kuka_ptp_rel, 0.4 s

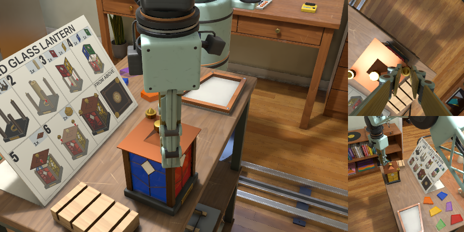R joints -19 51 68 0 61 -102, 948 308 1038, 0 0 -100, 86 50 0, 23. Torso joints 164. Camera 1380 516 1472, -73 -34 -60, -41 91 -1

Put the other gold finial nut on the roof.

PTP_REL {A1 0.04, A2 0.05, A3 -0.08, A4 0.10, A5 0.12, A6 35.80}
GRIP(0.4)
